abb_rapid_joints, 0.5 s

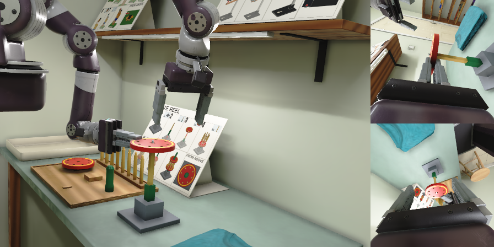R joints 29 8 47 91 29 44 -127, 389 -286 1103, 8 33 -94, -97 25 1, 94. L joints -11 61 57 68 -58 -94 85, 409 -71 998, 37 -93 1, 0 -1 -100, 12. Torso joints 874. Base. Camera -96 -923 1225, 61 77 -17, 79 -61 7
T_ROB_R: MoveAbsJ [29.0,7.8,47.0,90.7,28.7,43.6,-126.8], vmax, fine, tool0;
T_ROB_R: g_MoveTo 94.0;
T_ROB_L: MoveAbsJ [-11.0,60.7,57.0,68.2,-57.5,-93.6,84.9], vmax, fine, tool0;
T_ROB_L: g_MoveTo 11.7;
Set_torso [873.8];
Set_base [0.0,0.0,0.0];

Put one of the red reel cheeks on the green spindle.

T_ROB_R: MoveAbsJ [28.9,7.9,46.9,90.7,28.7,43.6,-126.7], vmax, fine, tool0;
T_ROB_L: MoveAbsJ [-10.9,66.3,55.6,63.8,-57.5,-93.5,85.0], vmax, fine, tool0;
T_ROB_L: g_MoveTo 0.0;
Set_base [0.1,0.1,0.0];
